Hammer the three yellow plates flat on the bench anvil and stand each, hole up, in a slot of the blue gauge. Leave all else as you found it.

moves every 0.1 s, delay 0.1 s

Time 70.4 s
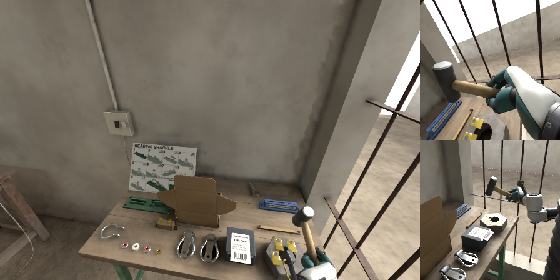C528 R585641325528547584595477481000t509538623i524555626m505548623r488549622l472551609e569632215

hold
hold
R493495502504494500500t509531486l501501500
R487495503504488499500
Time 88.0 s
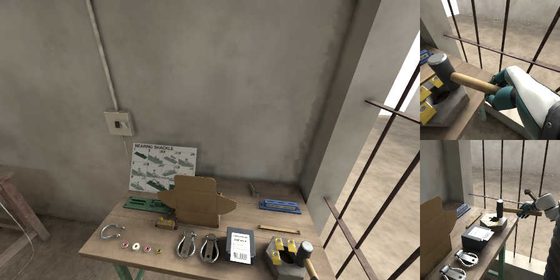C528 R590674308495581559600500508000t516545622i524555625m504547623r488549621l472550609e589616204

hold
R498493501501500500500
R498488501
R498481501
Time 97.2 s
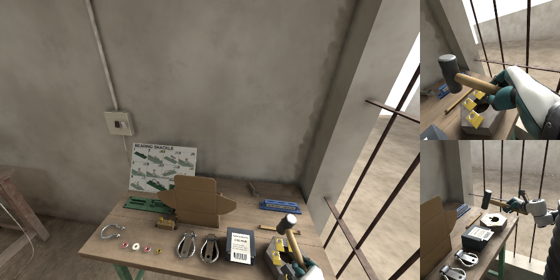C528 R578654328499556583597481513000t515545622i520557625m504543621r488548621l472550608e576627210

R497476493
R498494500504500500500
R498495502
hold
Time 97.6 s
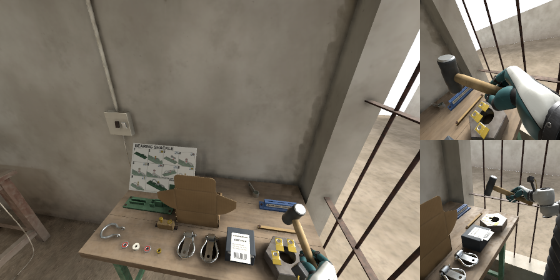C528 R578641324500551586597481512000t515544622i520557625m504543621r488548621l472550608e580623207

R496495493504498499500
R492495481505495498500
R490495471505493496500
R489494469505492496500
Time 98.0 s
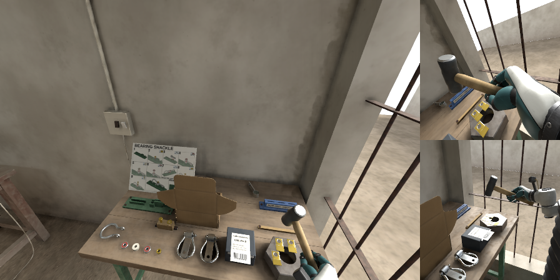C528 R577641321497551586597480515000t515544622i520557625m504543621r488548621l472550608e581621202

R491495476504494497500
R494495489
R497496498504499500500
R498497502
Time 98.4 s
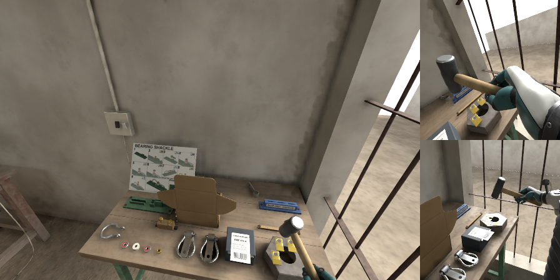C528 R574640312493550587594475522000t515544622i520557625m504543621r488548621l472550608e584612194

hold
R498501502502500501500
R497527509500500501500
R496561515494501500500
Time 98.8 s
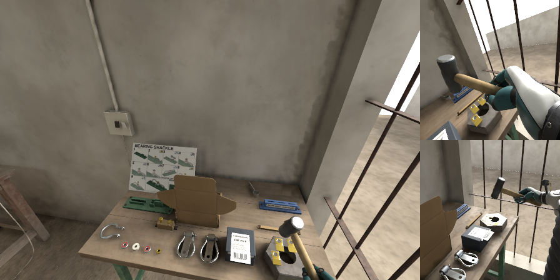C528 R574641312492550586594475523000t515544622i520557625m504543621r488548621l472550608e584612194

R499598504480501497500
R501601490473500496500
R500522494495500499500
R497429509523500504500
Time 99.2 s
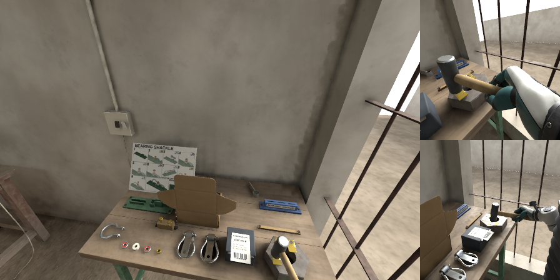C528 R574677313495570571594478528000t516545622i520557625m504543622r488548621l472550608e571624200

R499394503527500505500
R499401490521499504500
R500445485510500502500
R498475494
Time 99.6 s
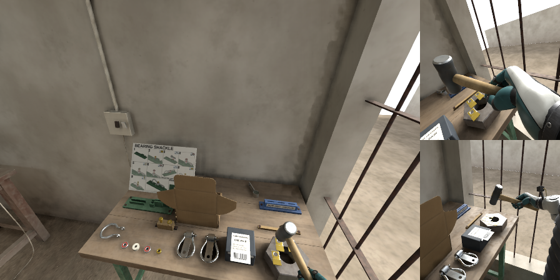C528 R574643312492551586594476523000t515544622i520556625m504543621r488548621l472550608e584612194

hold
hold
hold
R498495500
